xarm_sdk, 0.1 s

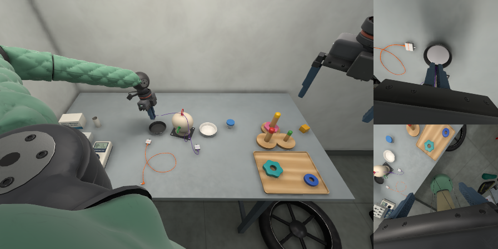R 543 13 538, 0 0 -100, 0 -100 0, 110. L 536 658 98, -1 -23 -97, 92 38 -10, 7. Camera 122 59 777, 52 45 -73, 65 -76 0
right.set_servo_cartesian([542.7, 13.3, 537.5, 179.9, 0.1, 0.0])
right.set_gripper_position(850)
left.set_servo_cartesian([535.5, 657.7, 98.2, -174.4, 12.1, 113.4])
left.set_gripper_position(53)

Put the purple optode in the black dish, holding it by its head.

right.set_servo_cartesian([542.8, 12.9, 537.5, 179.9, 0.1, 0.0])
left.set_servo_cartesian([528.2, 663.9, 67.0, -174.9, 17.7, 115.3])
left.set_gripper_position(32)
